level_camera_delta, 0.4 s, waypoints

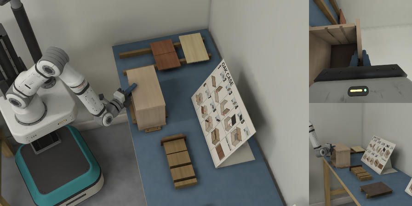R -157 1507 1198, 61 0 79, 0 -100 0, 12. Base. Camera 1680, -3 81 59, 100 4 0

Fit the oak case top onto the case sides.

R500498500500500502488 B500500500
